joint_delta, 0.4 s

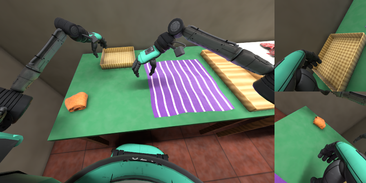R joints 85 32 -76 89 108 -70 -50, 483 4 141, -1 3 -100, -19 98 3, 52, tips 15 14 125, 21 80 125, 4 80 126, -12 81 122, -28 83 109. L joints 57 46 -35 89 50 -64 2, 654 284 153, 20 9 -98, -93 34 -16, 73, tips 15 -3 124, 21 -91 125, 4 -91 125, -13 -91 122, -27 -93 108. Torso joints 234. Base. Head 5 47. Camera 137 7 474, 57 6 -82, 9 -100 -1

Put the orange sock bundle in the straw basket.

R500500500500500500500501t500500500i500500500m500500500r500500500l500500500 L433610534598671443353501t500500500i501499500m500500500r500500500l500500500 B500500500 E501499
